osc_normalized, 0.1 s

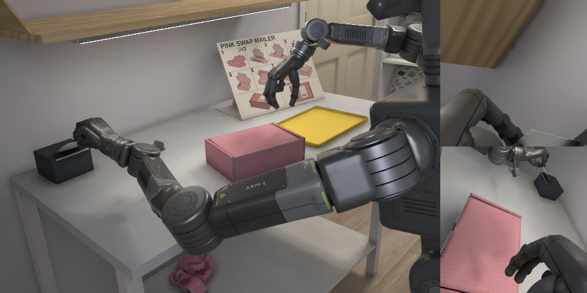R 540 -155 153, -8 5 -100, 52 85 0, 34, tips 15 22 125, 24 72 125, 6 71 125, -10 40 66, -21 39 60. L 815 353 130, 86 29 -41, -43 -1 -90, 0, tips 14 -41 124, 22 -50 125, 7 -52 123, -10 -41 57, -22 -41 52. Base. Camera -207 835 549, 66 -64 -39, -71 -70 -5

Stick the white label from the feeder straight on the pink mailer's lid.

[0.000, 0.000, 0.000, 0.000, 0.000, 0.000, 0.27, 0.000, 0.000, 0.000, 0.000, 0.000, 0.000, 0.000, 0.000, 0.000, 0.000, 0.000, 0.000, 0.000, 0.000, 0.000, -0.029, 0.000, 0.048, 0.000, 0.000, 0.000, 1.00, 0.000, 0.000, 0.000, 0.000, 0.000, 0.000, 0.000, 0.000, 0.000, -0.006, -0.005, -0.005, -0.003, -0.010, -0.009, 0.000, 0.000, 0.000]
